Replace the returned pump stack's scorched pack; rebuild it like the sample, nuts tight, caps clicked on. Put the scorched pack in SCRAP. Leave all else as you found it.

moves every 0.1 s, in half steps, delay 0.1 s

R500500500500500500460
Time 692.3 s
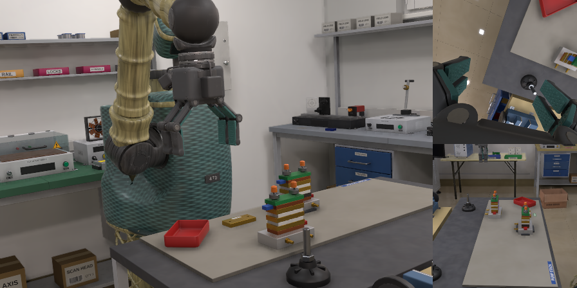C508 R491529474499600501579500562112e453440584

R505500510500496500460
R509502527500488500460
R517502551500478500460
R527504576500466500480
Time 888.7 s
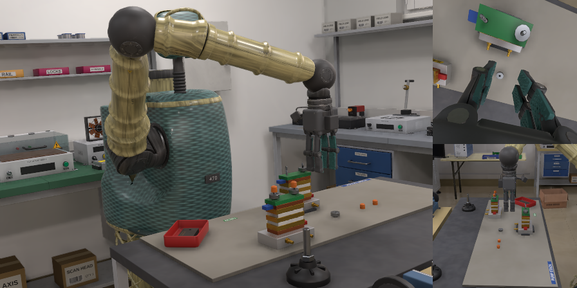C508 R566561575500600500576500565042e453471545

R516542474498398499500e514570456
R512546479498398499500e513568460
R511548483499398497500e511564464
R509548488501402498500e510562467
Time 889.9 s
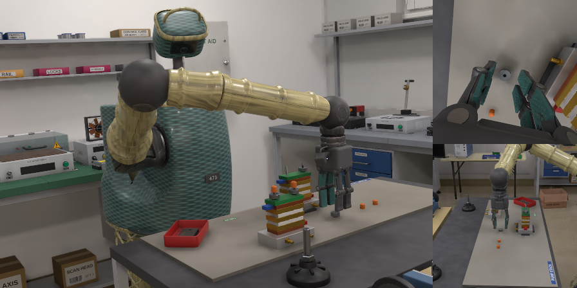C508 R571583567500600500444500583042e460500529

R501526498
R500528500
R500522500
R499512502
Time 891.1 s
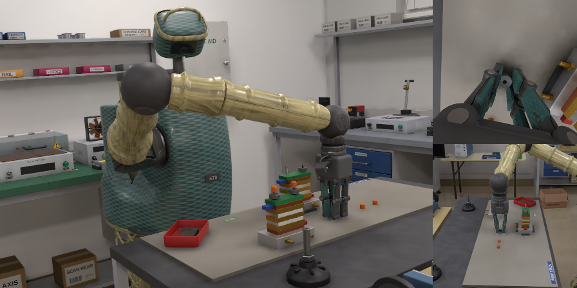C508 R571589567500600500444500583018e461502528

hold
hold
hold
hold
hold
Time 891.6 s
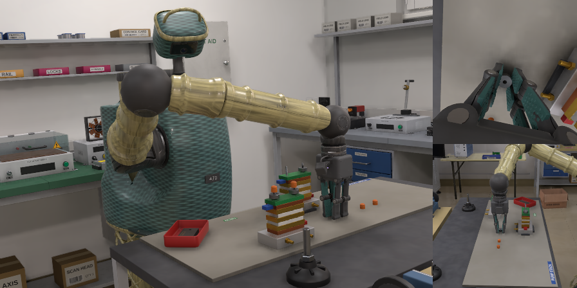C508 R571589567500600500444500583018e461503528

hold
R500484500500494500500
R500468500500484500500
R497452501500458500500e487492500
R495440502500430500500e484498496
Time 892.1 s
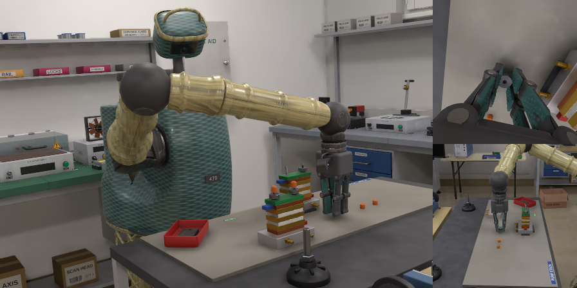C508 R571586567500600500440500580018e460501528

R492432505500412500500e482500496
R488428508500404500500e482500496
R482426513500400500500e481500495
R475430514500400500500e479500494
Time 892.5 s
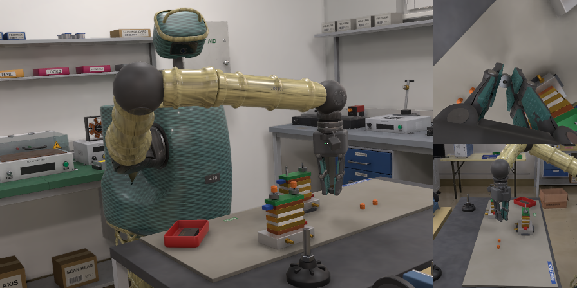C508 R569571568500600500404500529018e456501528

R469436520500400500500e475502493
R462440527500400500500e476508491
R453448529500400500500e471506491
R448456532500400500500e469510491
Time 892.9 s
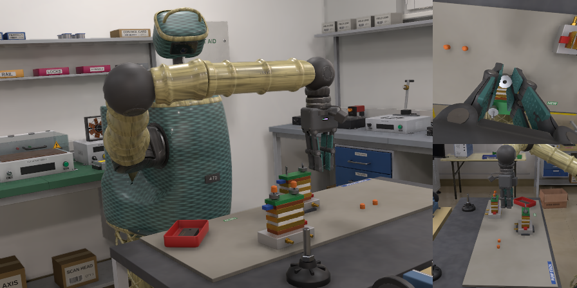C508 R562557572500600500411500455018e451502526

R443468534500402500500e471520487
R439480537502402501500e471526485
R442494536501408503500e473524486
R447504534499420502500e479526488
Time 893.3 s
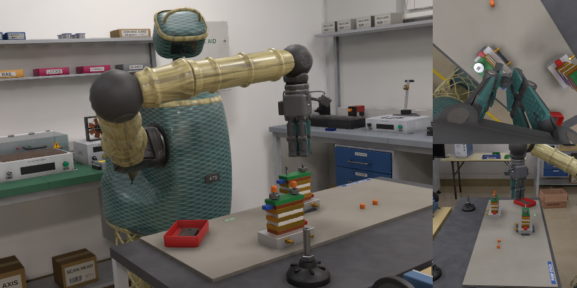C508 R549549579501600500466500406018e444505523

R461516526499452502500
R475522516502484501500
R488516508
hold
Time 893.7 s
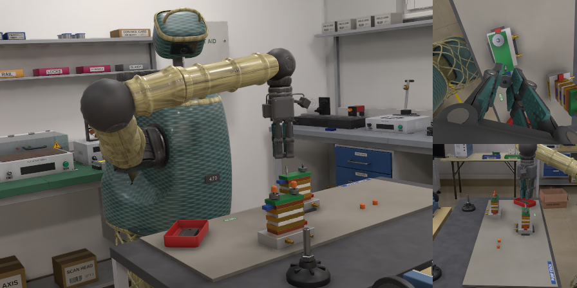C508 R540551585500600500504500400018e440510521

hold
hold
R509510499
R518520498
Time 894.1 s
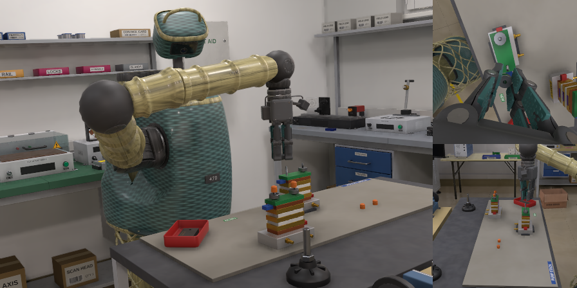C508 R540552585500600500503500400018e439510521

R516522497
R507518498
R500516500
R499514502
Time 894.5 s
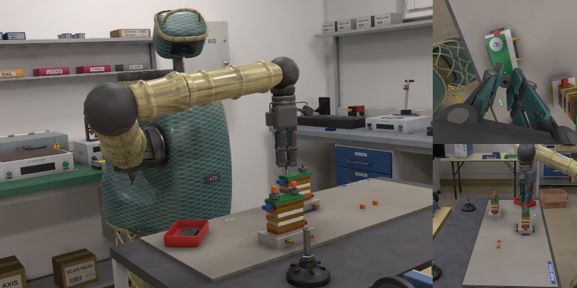C508 R543557584500600500503500400018e442511521

R502508501
R500502500
hold
hold
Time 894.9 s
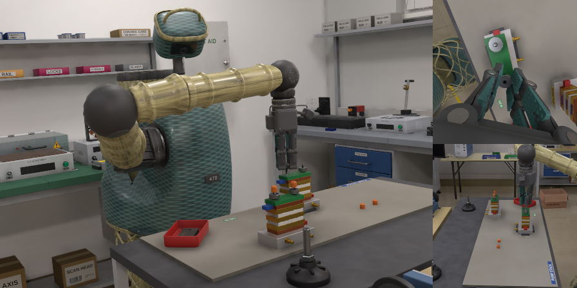C508 R543559584500600500503500400018e441512521

R501508503e505510498
R501516503
R500520500
R500518500
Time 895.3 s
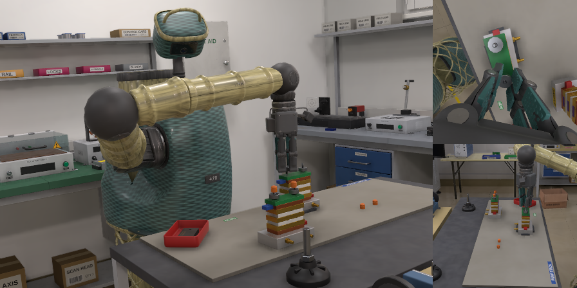C508 R543561584500600500503500400018e442514520

R500510500
hold
hold
R502502501500528500500
R502502501500560500500e498484506
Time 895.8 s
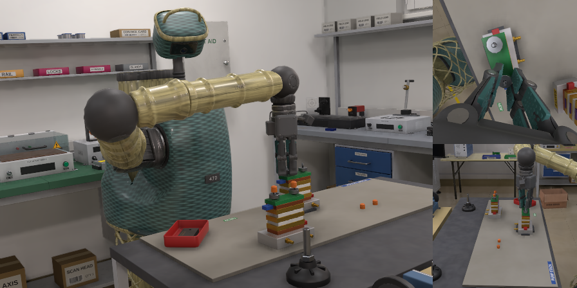C508 R543563584500600500503500400018e442514520

R502502501500584500500
R502502501502600501500e494468511
R502502501501608503500e494468511
R502502501499608502500
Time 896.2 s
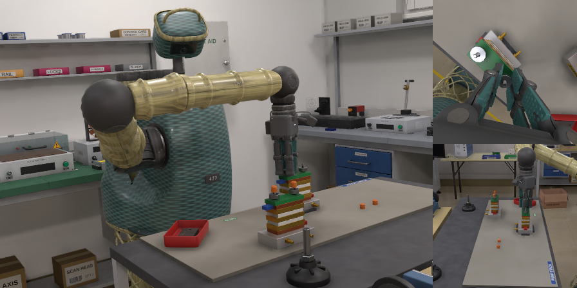C508 R543563584500600500447500415018e440509522

R502502501500608500500e493462514
R502502501500606500500
R502502501500606500500e494462517
R502502501499608502500
